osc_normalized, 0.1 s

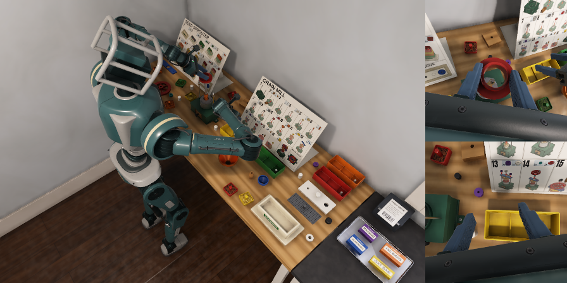R 492 -106 146, 54 15 -83, 26 -97 0, 68. L 481 106 286, 61 -35 -71, -50 -86 0, 43. Base. Camera -276 -902 1371, 38 48 -79, 78 -63 0

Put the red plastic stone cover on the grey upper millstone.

[0.000, 0.000, 0.000, 0.000, 0.000, 0.000, -0.24, 0.000, 0.000, -0.076, 0.000, 0.000, 0.000, 0.40, 0.000, 0.000, 0.000]
